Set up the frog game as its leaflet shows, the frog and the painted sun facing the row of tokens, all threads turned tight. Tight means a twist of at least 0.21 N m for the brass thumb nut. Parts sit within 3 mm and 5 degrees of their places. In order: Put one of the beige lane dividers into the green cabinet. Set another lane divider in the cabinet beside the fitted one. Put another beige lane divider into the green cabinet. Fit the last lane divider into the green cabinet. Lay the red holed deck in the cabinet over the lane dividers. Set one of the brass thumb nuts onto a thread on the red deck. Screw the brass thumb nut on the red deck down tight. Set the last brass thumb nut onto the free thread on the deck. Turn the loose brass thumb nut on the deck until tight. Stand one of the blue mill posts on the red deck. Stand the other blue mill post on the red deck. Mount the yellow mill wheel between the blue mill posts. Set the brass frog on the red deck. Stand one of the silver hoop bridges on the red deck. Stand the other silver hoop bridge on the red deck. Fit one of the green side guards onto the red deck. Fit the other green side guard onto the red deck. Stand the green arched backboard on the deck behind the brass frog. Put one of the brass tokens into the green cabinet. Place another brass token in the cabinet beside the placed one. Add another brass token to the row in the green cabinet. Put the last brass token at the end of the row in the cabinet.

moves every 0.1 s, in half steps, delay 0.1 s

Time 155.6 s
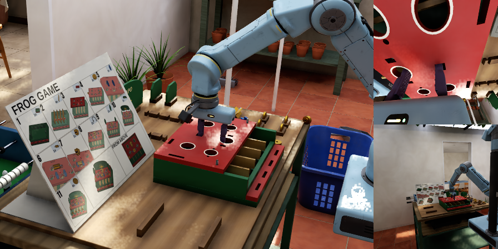C524 R522660578499600499408500538049e588565558

hold
hold
hold
hold
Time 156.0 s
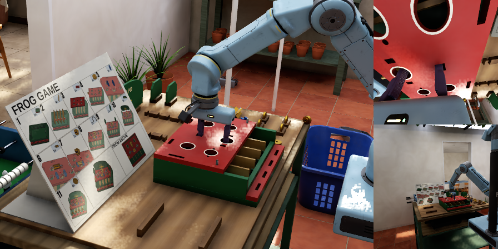C524 R522660578499600499408500538058e588565558

R500494500
R498486502
R496476501
R498474502
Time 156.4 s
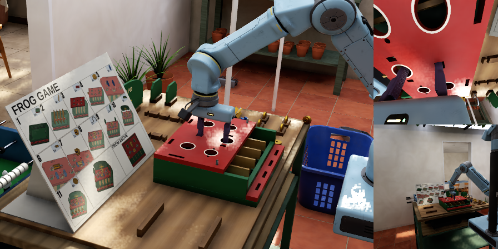C524 R522658579499600499408499539058e588565558

R500480500
R500490500
hold
hold
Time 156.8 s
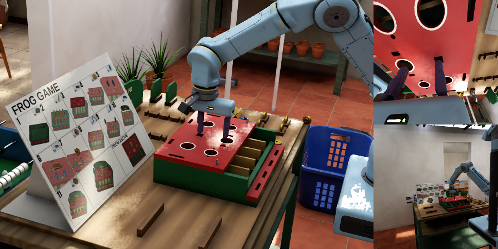C524 R522655579499600499408500539058e590563558

R507478505
R516458515498500502482
R539460535490502509500
R560478556483506515500
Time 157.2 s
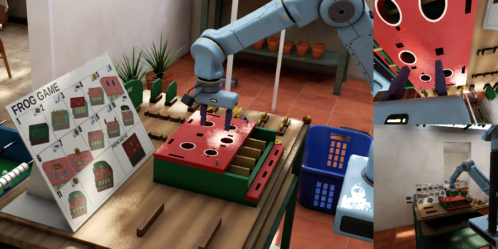C524 R524649581498600498408499539050e593561559

R575492571478508523500
R583502576476508524500
R584508579474510524500
R584508579472510524500
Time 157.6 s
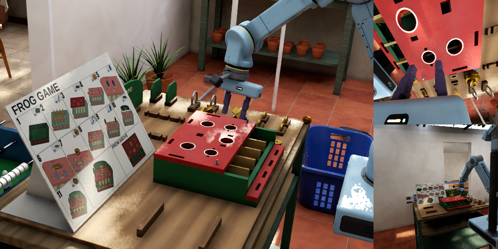C524 R541648597481597482411491545040e606550573

R588506579472508524500
R586506579472508524500
R584506579470508523500
R584506581470506523500
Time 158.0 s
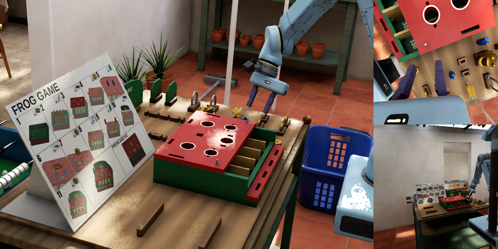C524 R557649612465587466416487552040e616547590

R586508583470506523500
R584506581470506521500
R584506581470506521500
R588506583470506521500
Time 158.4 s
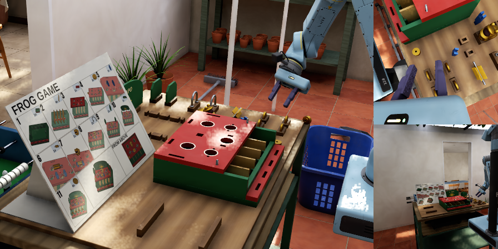C524 R578651632448568448422486561040e619550608

R586506581470506521500
R586506581468506521500
R584514579466504521500
R577524572466504521500
